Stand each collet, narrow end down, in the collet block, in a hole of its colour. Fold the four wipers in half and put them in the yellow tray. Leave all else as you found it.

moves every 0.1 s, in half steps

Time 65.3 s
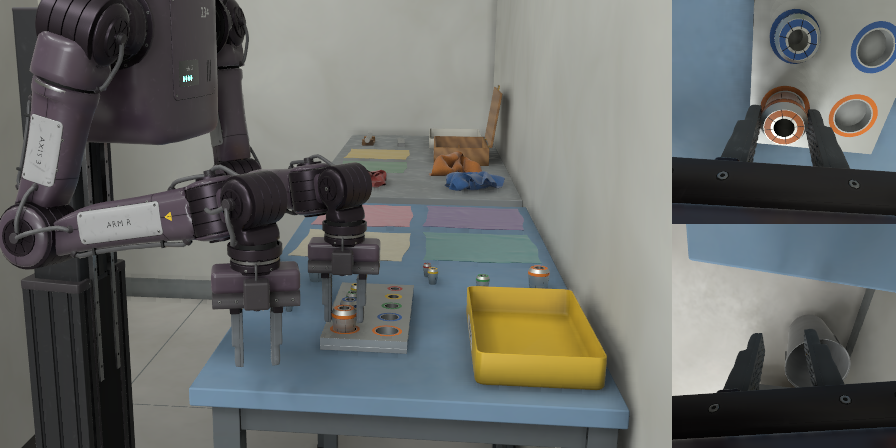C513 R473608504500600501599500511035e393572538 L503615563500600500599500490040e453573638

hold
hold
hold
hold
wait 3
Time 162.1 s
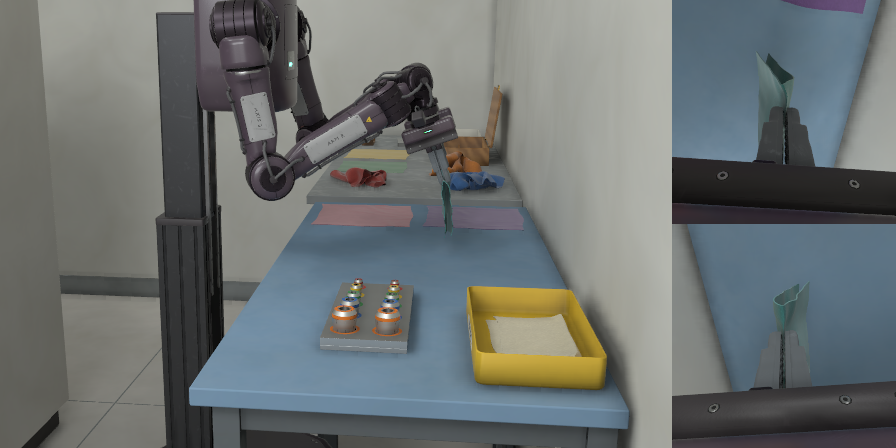C513 R559581685533594495407534512002e466574665 L565581729534594496593466488002e489571786

B502484497
B503476495
B503468494
B504461493
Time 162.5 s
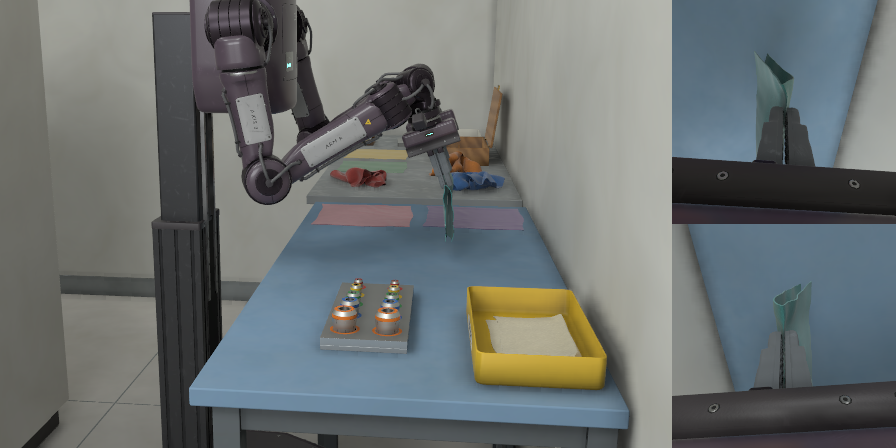C513 R558581671533594495407534513002e465574654 L564581715533594495593466487002e490571775

B505456491
B505450490
B505445489
B506441488
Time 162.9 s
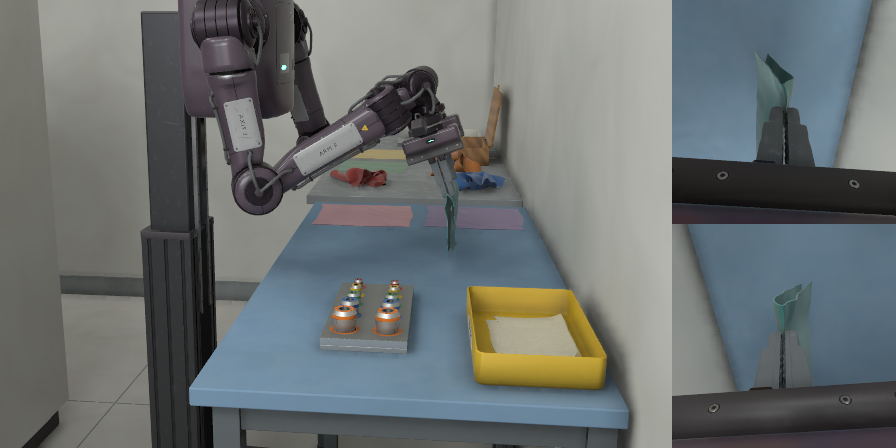C513 R556581644533594494407534516002e462574632 L563581688533594494593466484002e490571752

B506439488
B506437488
B506436487
B507435487
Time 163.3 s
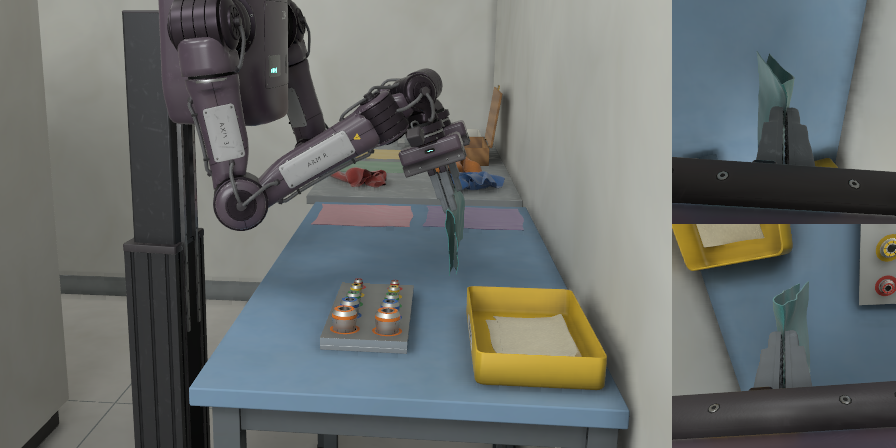C513 R551581611533594493408534520002e457574603 L561581655533594493592466480002e490571722

B507435487
B506437487
B505440488
B505444489
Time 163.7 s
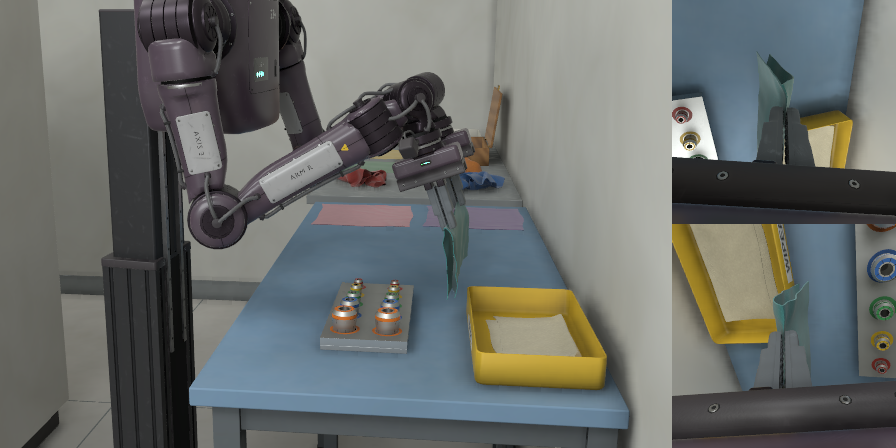C513 R546581578533594492409534523002e452574574 L557581622533594492591466477002e489571692

B505448490
B505453490
B505458491
B504465493
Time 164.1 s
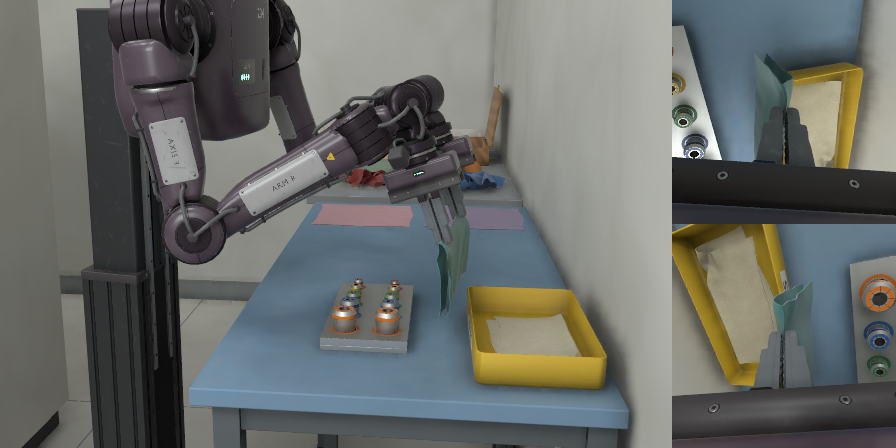C513 R541581555532594491409534526002e446574552 L553581598533594491590466474002e488571669

B503472495
B502479496
B501487497
hold
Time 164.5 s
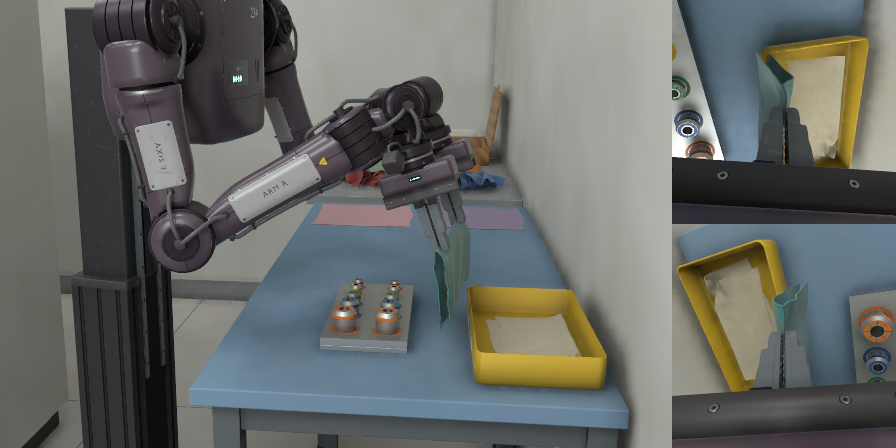C513 R539581546532594490410534527002e444574542 L551581589533594491590466473002e486571658

hold
hold
hold
hold
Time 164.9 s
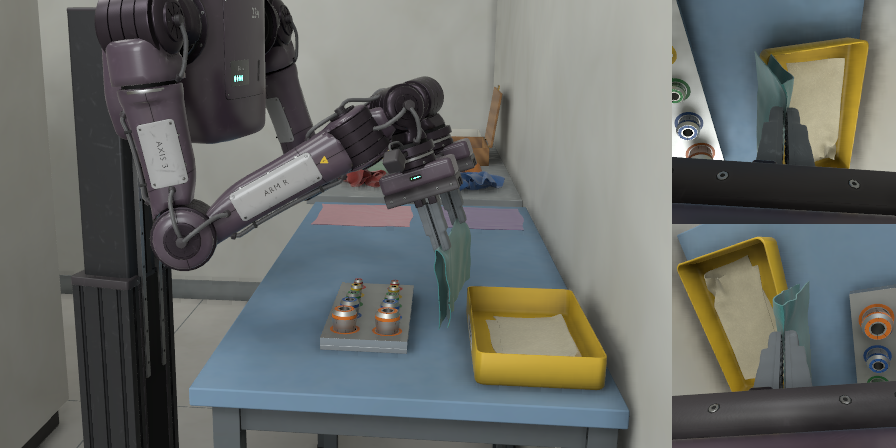C513 R539581547532594490410534527002e444574542 L552581590532594490590466473002e486571658

hold
hold
hold
hold
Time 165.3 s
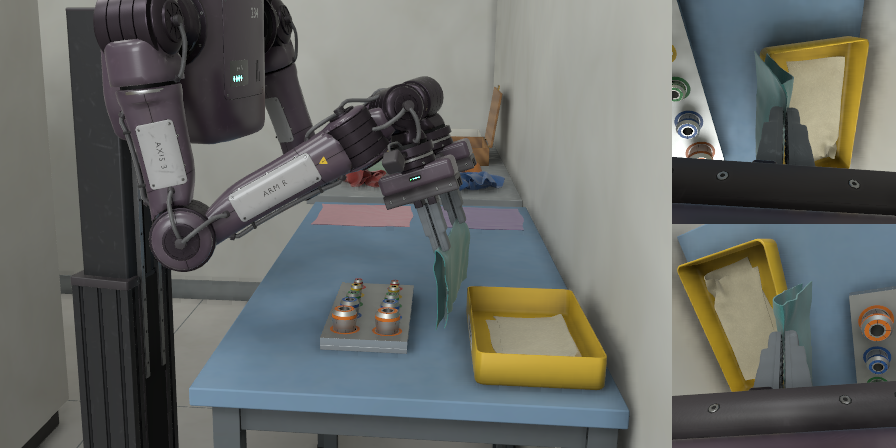C513 R539581546532594490410534527002e444574542 L552581589533594490590466473002e486571658

hold
R498504488500494500500 L489504491500494500500
R496508476500488500500 L478510480500488500500
R493514468499486498500 L471514472500486500500
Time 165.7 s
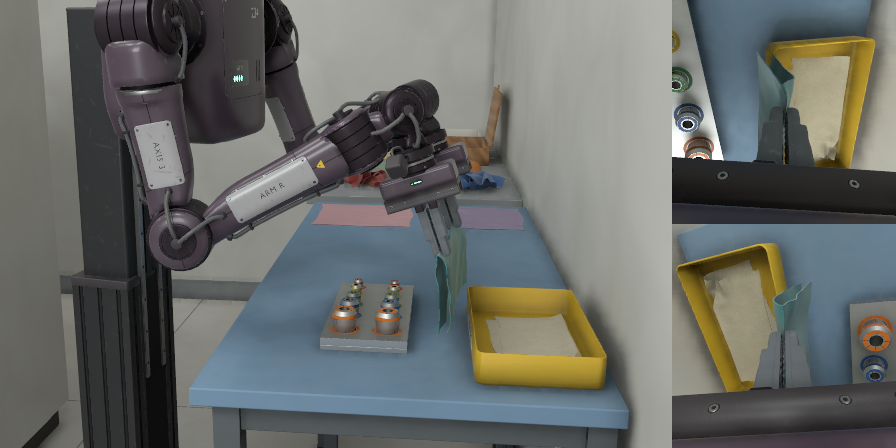C513 R539583543533594492408534521002e443574544 L549583587533594492592466479002e488570659

R492520465499486498500 L471518470500486500500
R497528467500486500500 L476528474499486498500
R505536477500486500500 L485538480499488498500
R513540487 L501540489500492500500
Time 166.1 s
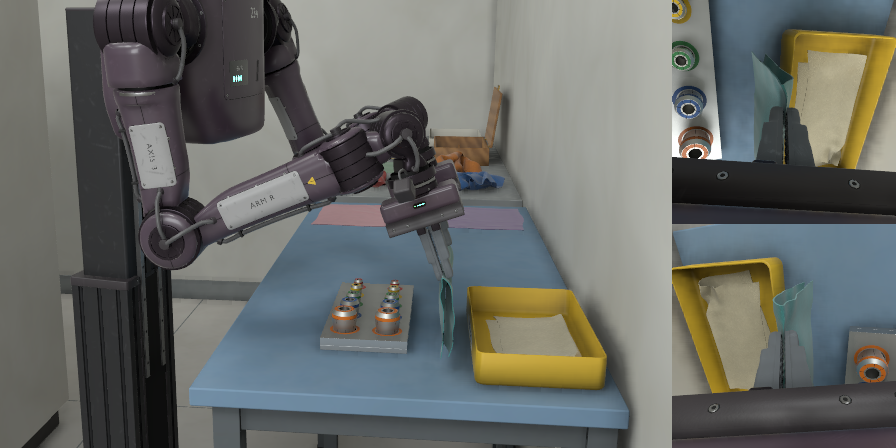C513 R539590537533594496407534512002e440574547 L545590581534594496593465488002e491569660

R519540493499498498500 L516540497
R528534497 L528536497
R535528496 L534528495
R539526495 L539524495
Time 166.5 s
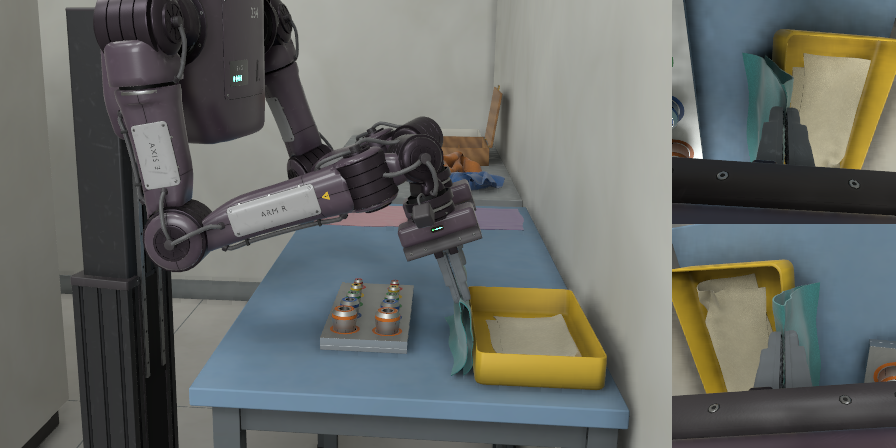C513 R546598536534594496407534512002e442574543 L552598580534594496593466488002e489570656

R540524494 L539524497
R540522494 L539524497
R539522495 L539522495
R539522495 L540522494
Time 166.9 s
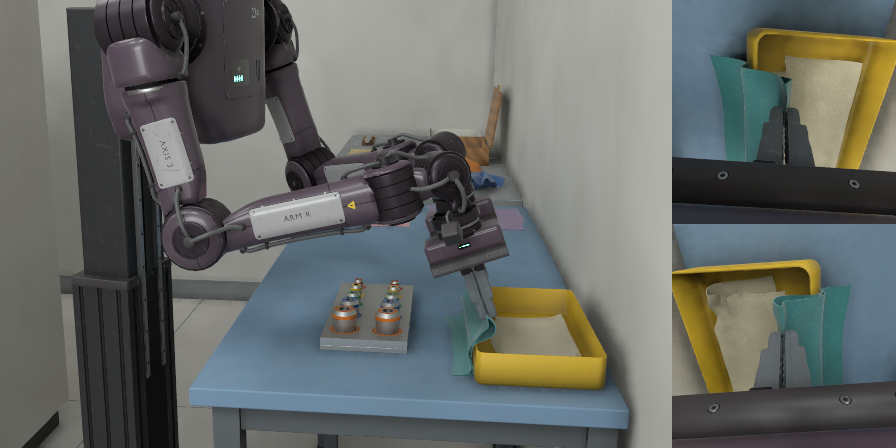C513 R556603534534594496407534512002e449573539 L561603579534594496593466488002e488571651

R539522495 L541522496
R541520496 L541520496
R541520496 L541520496
R540520494 L540520494
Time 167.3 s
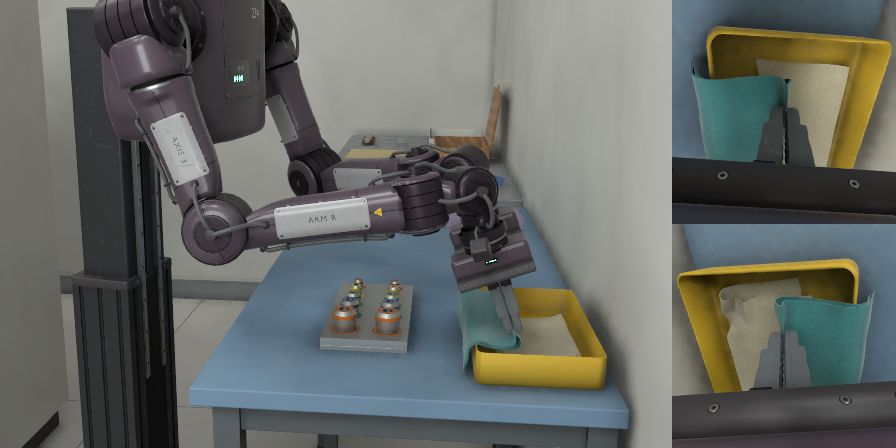C513 R565609533534594496407534512002e457570536 L571609578534594496593466488002e490570645

R540520494 L540518494
R540518494 L539518497
R540518494 L541518496
R541518496 L541520496
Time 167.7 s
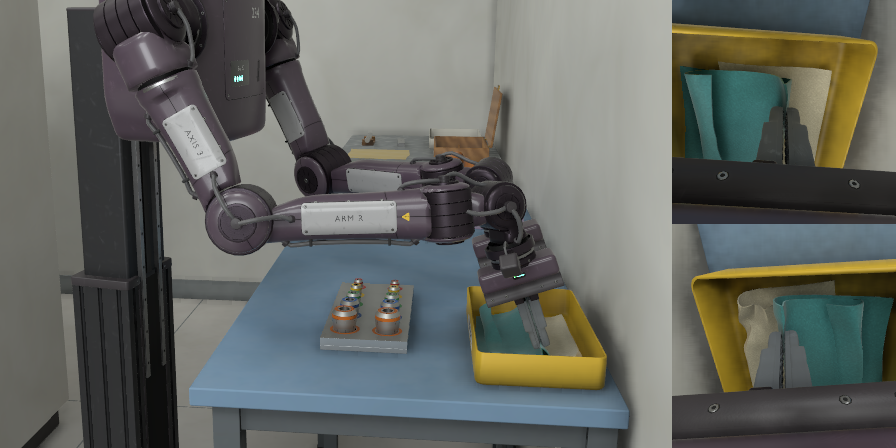C513 R575614532534594496407534512002e465566534 L581613577534594496593466488002e493568639

R541518496 L541518496
R537516496 L539516497
R532512495 L532514495
R525508498 L525510498
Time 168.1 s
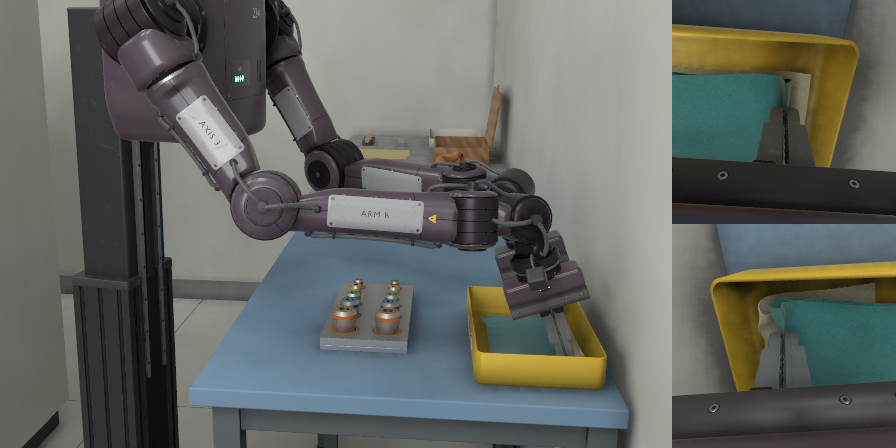C513 R584618531534594496407534512002e474560533 L589618575534594496593466488002e498564634

R516506499 L518504498
R508502499 L509500501
L501498502
hold
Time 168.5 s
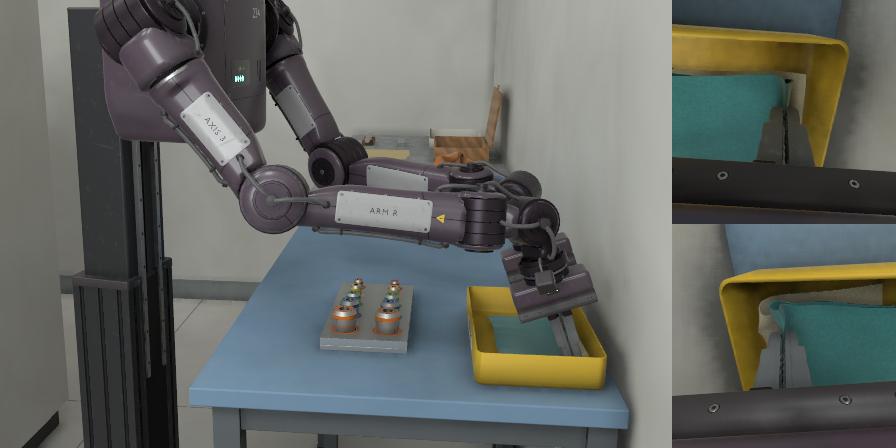C513 R586618531534594496407534512002e477558533 L591618575534594496593466488002e500563632

hold
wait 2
R499498503 L499498503
R499498503 L499498504
hold
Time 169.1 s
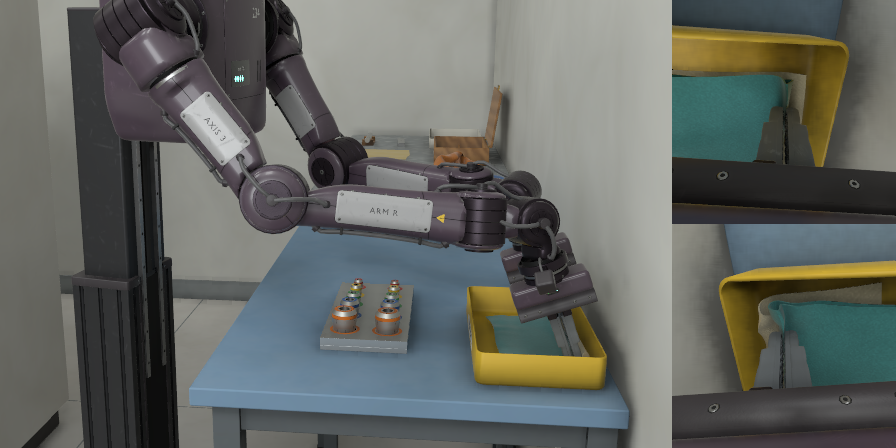C513 R586618531534594496407534512002e477558533 L592618576534594496593466488002e500563632

R498498501
hold
hold
R498498501500500500518 L498500501500500500518
hold
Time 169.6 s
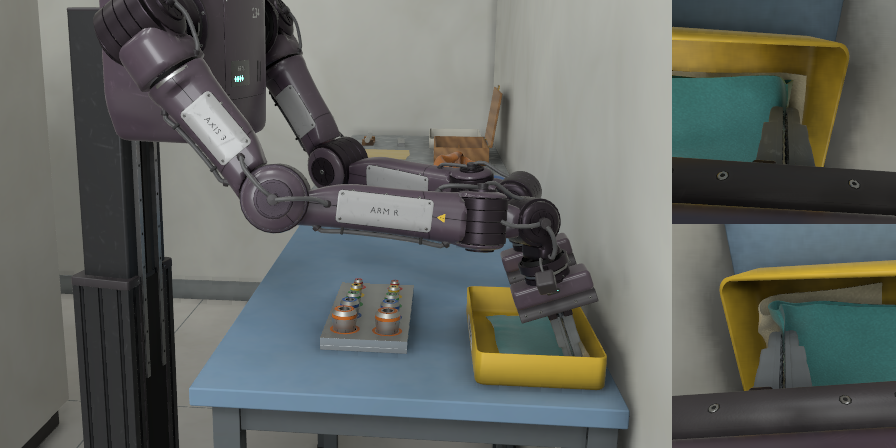C513 R586618531534594496407534512002e477558533 L592618576534594496593466488002e500563632

hold
hold
hold
hold
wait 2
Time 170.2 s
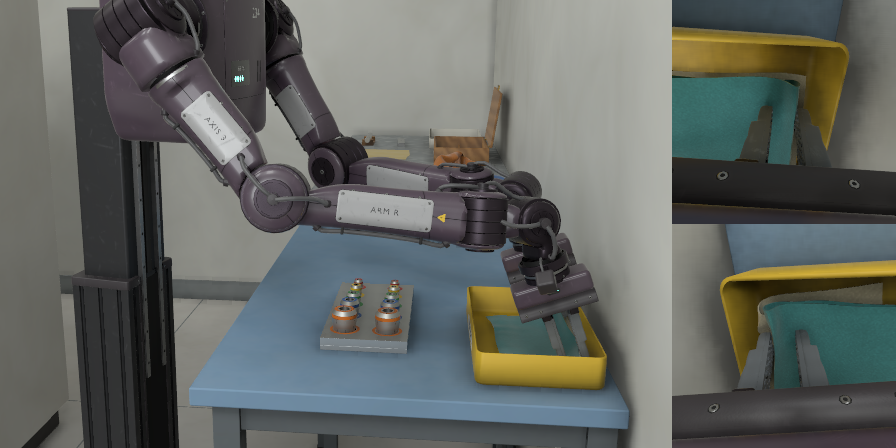C513 R586618531534594496407534512020e477558533 L592618576534594496593466488020e500563632

R496486499 L496488501
R494468500 L494470502
R486448503 L491452503
R479434505 L484438503
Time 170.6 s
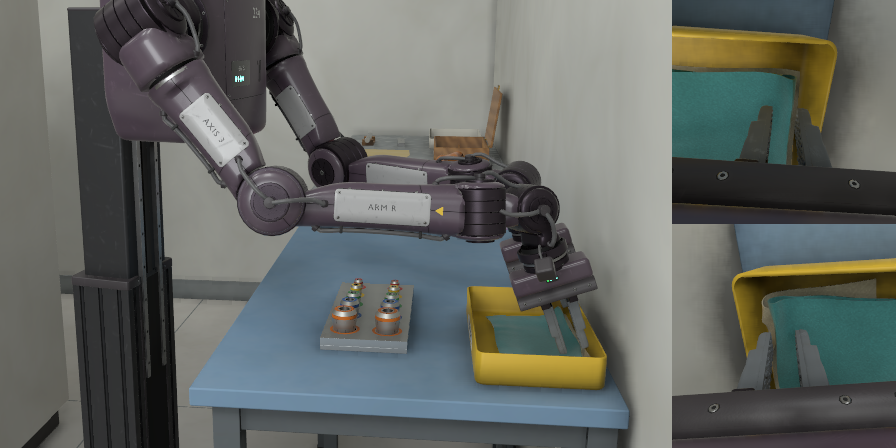C513 R585612531534594496407534512020e476559533 L591613576534594496593466488020e500563633

R463440511500500500514 L472442510500500500514
R443462520 L453458516
R427482527 L438478522
R423492527 L433488525
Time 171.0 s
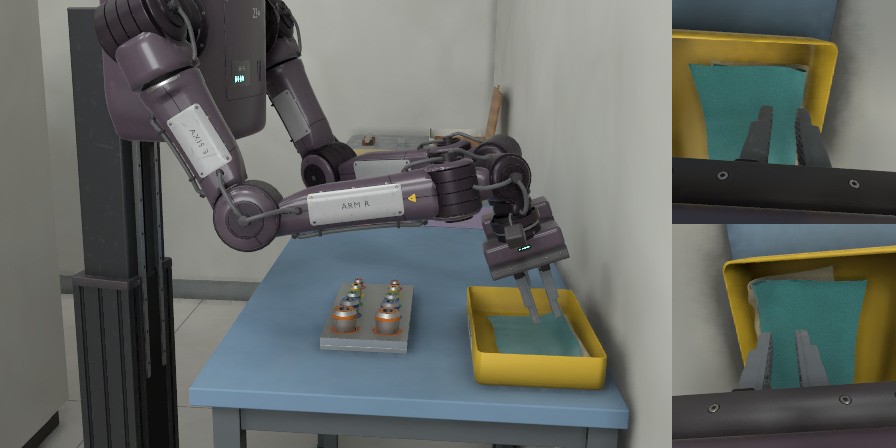C513 R574603535534594496407535512020e466566536 L581603579534594496593465488020e495567640

R423496527501502504500 L431494526501500502500
R423498527503504508500 L430496524501504508500
R421498527503506514500 L428498525503506514500
R419498528504506518500 L428498525504508518500
